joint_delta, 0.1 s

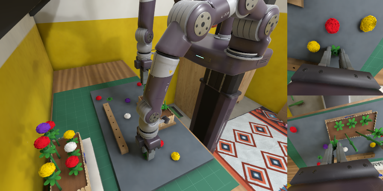R joints -20 26 34 112 0 8 21, 343 -87 189, 0 0 -100, 2 100 0, 14. L joints 3 63 33 67 0 17 0, 469 209 34, -1 0 -100, -5 100 0, 28. Torso joints 883. Base. Camera 643 526 564, -36 -74 -57, -90 44 0

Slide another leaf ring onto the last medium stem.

R500520508487501483500486 L500499500501500499500500 B500500500
